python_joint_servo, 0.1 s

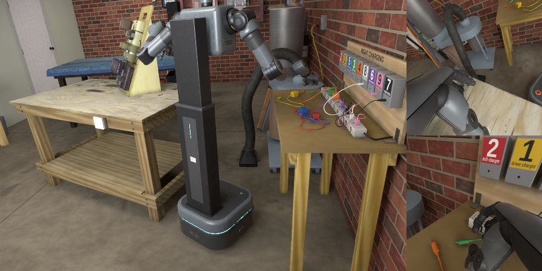R joints 5 30 -17 83 -3 -36 85, 635 -352 935, 42 32 -85, 72 -69 10, 10, tips 17 28 108, 26 65 109, 6 44 75, -13 40 67. L joints -44 31 63 132 87 -101 -34, 182 521 1141, -21 -4 -98, -92 34 18, 71, tips 17 13 122, 29 -104 124, 6 -44 75, -13 -40 67. Torso joints 838. Base. Camera -1244 -1138 1438, 66 64 -39, 67 -74 -8
right.servo_j([0.089, 0.529, -0.295, 1.449, -0.047, -0.626, 1.484])
right.gripper.move(0.010)
right.move_thumb(0.017, 0.028, 0.108)
right.move_index(0.026, 0.065, 0.109)
right.move_middle(0.006, 0.044, 0.075)
right.move_ring(-0.013, 0.040, 0.067)
left.servo_j([-0.763, 0.541, 1.104, 2.304, 1.518, -1.770, -0.590])
left.gripper.move(0.071)
left.move_thumb(0.017, 0.013, 0.122)
left.move_index(0.029, -0.104, 0.124)
left.move_middle(0.006, -0.044, 0.075)
left.move_ring(-0.013, -0.040, 0.067)
torso.move(0.838)
base.move(0.000, 0.000, 0.000)

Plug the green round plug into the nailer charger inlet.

right.servo_j([0.139, 0.502, -0.304, 1.337, -0.059, -0.555, 1.474])
right.gripper.move(0.011)
right.move_thumb(0.017, 0.028, 0.107)
right.move_index(0.025, 0.065, 0.109)
right.move_middle(0.006, 0.044, 0.074)
right.move_ring(-0.013, 0.040, 0.066)
left.move_index(0.029, -0.106, 0.124)
left.move_middle(0.006, -0.043, 0.075)
